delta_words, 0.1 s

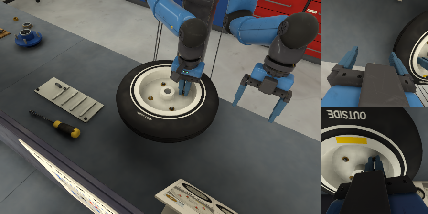R 98 526 508, 0 100 0, 94 0 -34, 9. L 280 455 374, -13 97 -21, -85 0 53, 94. Base. Camera 638, 2 77 64, 100 -3 0

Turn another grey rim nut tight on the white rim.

R up 1 cw 12 close 9 L right 0 open 1 B500500500
